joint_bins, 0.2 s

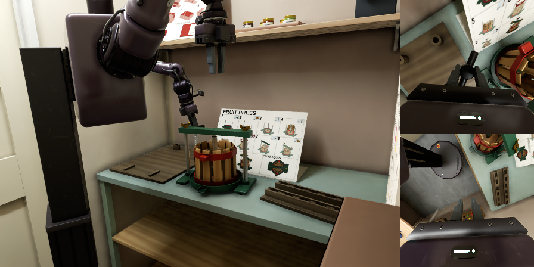R joints 158 40 -115 127 -77 53 75, 333 -141 481, 0 0 -100, 99 12 0, 20. L joints 100 75 -113 108 -63 -9 117, 483 364 203, 26 -2 -96, -7 -100 0, 33. Torso joints 855. Base. Camera -75 -865 495, 42 88 -23, 90 -44 -5

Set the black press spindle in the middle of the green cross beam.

128 128 128 128 128 128 128 46 140 125 132 152 113 129 143 0 128 128 128 128
